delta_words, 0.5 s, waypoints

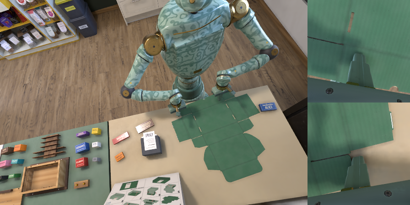R -16 1047 358, 7 96 -25, -95 -1 -32, 0. L 273 1044 455, 3 96 -26, -94 -6 -32, 0. Base. Camera 1061, -17 90 40, 98 19 0

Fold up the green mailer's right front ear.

R right 9 up 11 away 2 tipaway 1 tipright 1 L down 10 tipaway 0 open 1 B500500500
